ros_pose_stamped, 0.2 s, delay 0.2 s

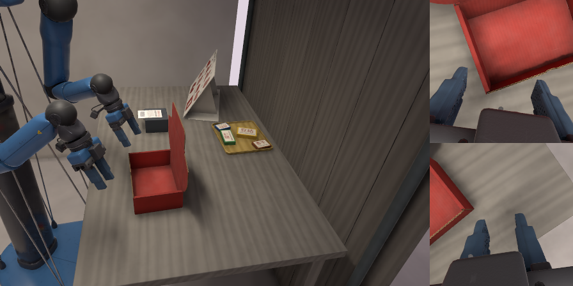R 400 -149 219, 43 0 -90, 1 -100 0, 34. L 340 150 173, 44 0 -90, 0 -100 0, 80. Base. Camera 823 -766 843, -14 82 -56, 97 23 8
right_pose: {position: {x: 0.4003, y: -0.1493, z: 0.2190}, orientation: {x: 0.975, y: 0.004, z: 0.223, w: 0.001}}
right_gripper: {position: 0.0339}
left_pose: {position: {x: 0.3400, y: 0.1500, z: 0.1733}, orientation: {x: -0.974, y: 0.000, z: -0.226, w: 0.002}}
left_gripper: {position: 0.0803}
base: {forward: 0.0000, left: 0.0000, turn_left: 0.000}

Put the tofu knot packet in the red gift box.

right_pose: {position: {x: 0.4002, y: -0.1481, z: 0.2192}, orientation: {x: 0.975, y: 0.004, z: 0.223, w: 0.002}}
left_pose: {position: {x: 0.3399, y: 0.1510, z: 0.1731}, orientation: {x: -0.974, y: 0.000, z: -0.226, w: 0.002}}
base: {forward: 0.0015, left: 0.0165, turn_left: -0.044}
